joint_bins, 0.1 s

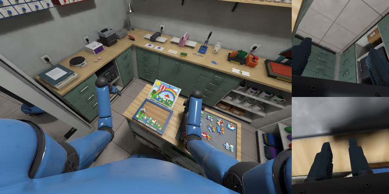R joints 11 19 86 0 -105 -79, 545 -301 64, 0 1 -100, -93 36 0, 30. L joints 14 20 102 5 -102 -14, 590 324 168, 35 -1 -94, 3 100 0, 94. Torso joints 765. Base. Camera 104 7 822, 59 6 -81, 9 -100 0

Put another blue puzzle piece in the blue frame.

138 133 120 127 131 124 82 128 128 128 128 128 128 255 128 128 128 128
